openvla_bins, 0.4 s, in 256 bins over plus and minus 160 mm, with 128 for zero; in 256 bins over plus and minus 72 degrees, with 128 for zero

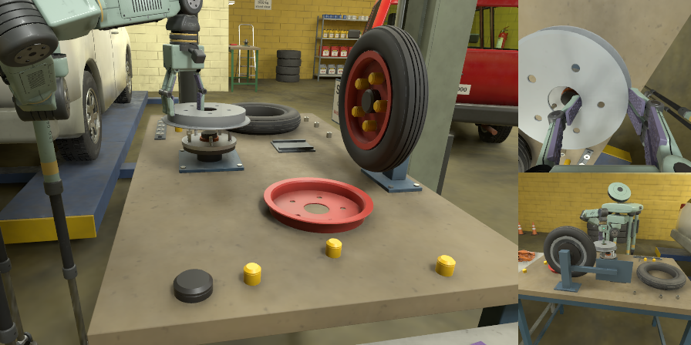R -184 -162 942, -4 94 34, -79 18 -58, 74. Base. Camera 357, 3 -93 -35

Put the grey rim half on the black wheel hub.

126 152 167 127 134 130 132 128 128 128
